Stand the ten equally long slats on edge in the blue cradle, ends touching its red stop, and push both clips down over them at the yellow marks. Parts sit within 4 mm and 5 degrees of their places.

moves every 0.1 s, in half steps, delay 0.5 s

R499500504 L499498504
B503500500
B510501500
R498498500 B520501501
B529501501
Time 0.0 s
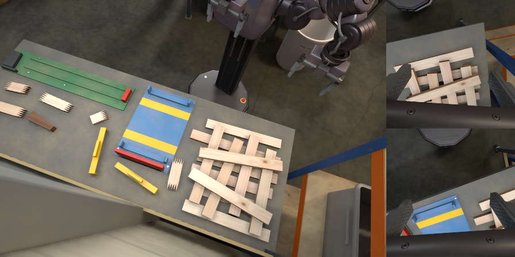C567 R541647416500600500582500442110e503570489 L610648357500600500582500442110e658582416

B538502502
B544503502
B548503502
B550503502
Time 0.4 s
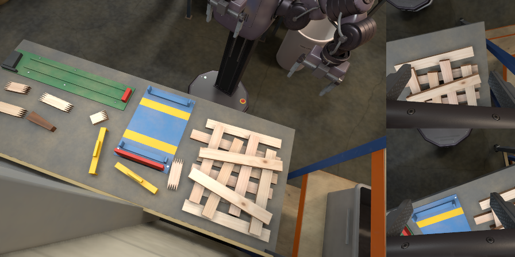C567 R540647414500600500582500442110e502570487 L609647356500600500582500442110e657582414

B551503502
B549502502
L501498504 B546502502
B541502501
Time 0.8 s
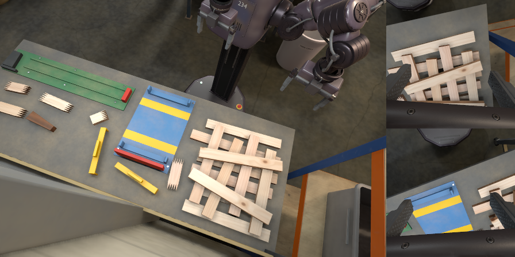C567 R530647398500600500582500443110e494570473 L600648340500600500582500443110e649581401

B534502501
B526501501
B517501501
hold
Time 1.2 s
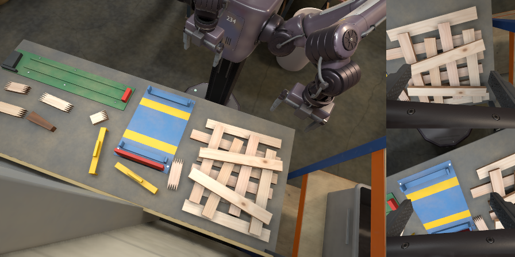C567 R520647381500600500582500443110e482570454 L590648323500600500582500443110e637582383

hold
hold
hold
hold
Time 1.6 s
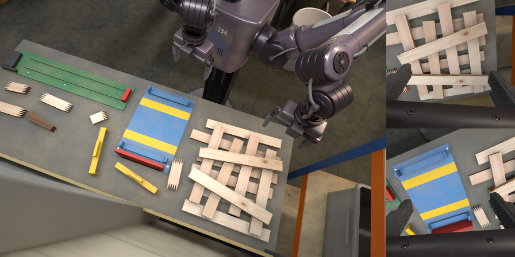C567 R512647367500600501583500444110e473570441 L582648309500600500583500444110e630582370

hold
hold
hold
hold
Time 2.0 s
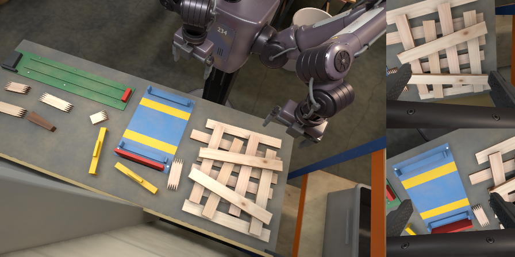C567 R512647368500600500583500444110e473570440 L582648310500600500583500444110e629582369

hold
hold
R498492500e501492496 L498492500e497492497
R498478502e502480498 L498478502e497478497
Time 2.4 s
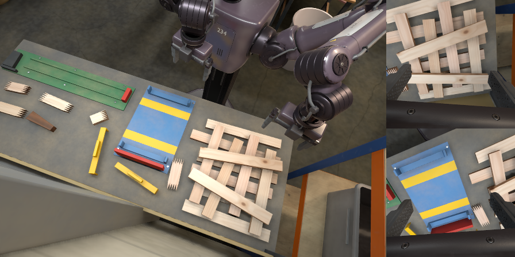C567 R511647366500600500583500444110e473570439 L582648308500600500583500444110e629582368

R499464504e502466498 L499462504e498466498
R501452506e504458501 L501450506e496456501
R501446504e506456501 L501446504e492452502
R499454504e503458497 L498452502e495456497
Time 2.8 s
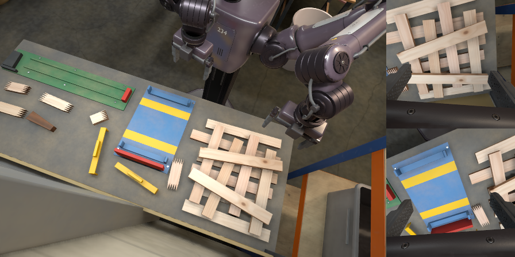C567 R512647367500600500583500444110e473570439 L582648309500600500583500444110e629582368

R498460502e502460498 L498458502e497458497
R498462500e501460496 L498460502e499460496
R500460502e501460496 L498460502e499460496
R501460504e499460496 L501460504e499460496
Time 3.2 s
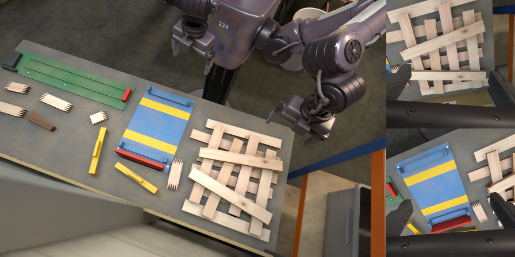C567 R512638367500600500583500444110e473563440 L582639309500600500583500444110e628575369

R499460506e500460498 L501460504e500460498
R499466504e499462494 L499464504e503462495
R499478504e496470493 L499478504e505474493
hold
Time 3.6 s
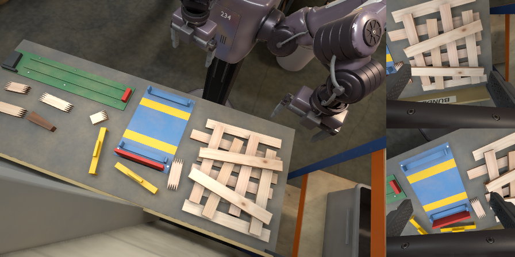C567 R512630366500600500583500444110e474554440 L582630309500600500583500444110e628565369

hold
hold
hold
hold
